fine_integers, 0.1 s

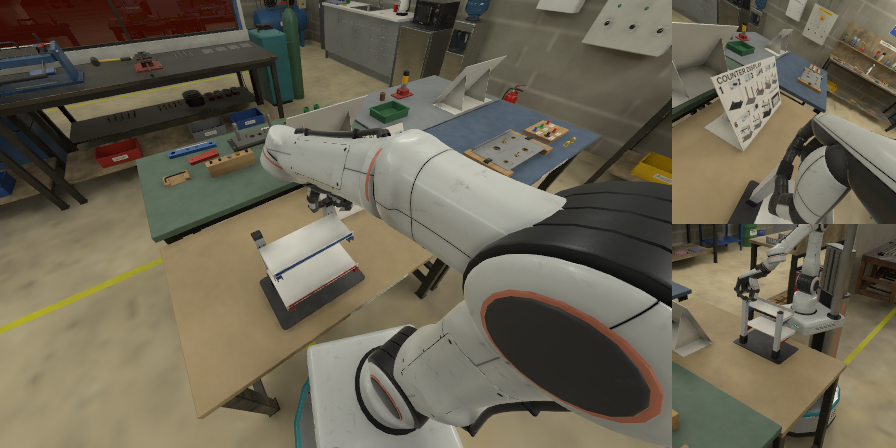R 511 65 261, 14 11 -98, 39 -92 -4, 8, tips 25 45 154, 26 85 152, 9 64 89, -15 61 79, -31 60 72. Base. Head -11 49. Camera 16 141 756, 64 -13 -76, -20 -98 0
51092,6506,26054,-29950,-6019,-2478,838,2497,4475,15437,2592,8517,15246,909,6371,8875,-1466,6073,7901,-3140,5959,7175,0,0,0,-1984,8601

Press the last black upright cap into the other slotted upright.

50993,6516,25308,-29911,-6000,-2395,0,2573,5581,15061,2699,7764,15118,907,6373,8866,-1421,6047,7933,-3074,5951,7175,-17,14,1,-1982,8601
